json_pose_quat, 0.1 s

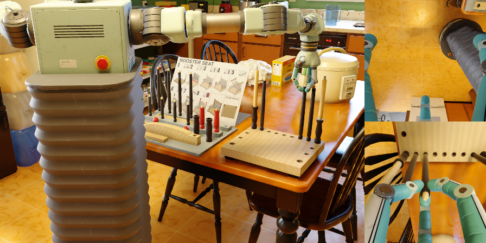R 238 -769 266, 0 -1 -100, 90 43 0, 7, tips 0 -11 144, 10 6 145, -10 5 145. L 511 254 465, 0 0 -100, 0 -100 0, 142, tips 0 82 147, 71 -41 147, -71 -41 147. Base. Camera -1241 -329 712, 93 2 -36, 2 -100 -2
{"right": {"position": [0.238, -0.769, 0.266], "rotation": [0.003, 0.534, 0.845, -0.002], "gripper": 0.007, "thumb": [0.000, -0.011, 0.144], "index": [0.010, 0.006, 0.145], "middle": [-0.010, 0.005, 0.145]}, "left": {"position": [0.511, 0.254, 0.465], "rotation": [0.000, 1.000, 0.000, -0.001], "gripper": 0.142, "thumb": [0.000, 0.082, 0.147], "index": [0.071, -0.041, 0.147], "middle": [-0.071, -0.041, 0.147]}, "base": [0.000, 0.000, 0.000]}

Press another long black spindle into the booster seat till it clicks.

{"right": {"position": [0.238, -0.769, 0.258], "rotation": [0.002, 0.534, 0.846, -0.002], "gripper": 0.023, "thumb": [0.000, 0.012, 0.129], "index": [-0.020, -0.012, 0.119], "middle": [0.021, -0.011, 0.119]}, "left": {"position": [0.511, 0.255, 0.464]}}
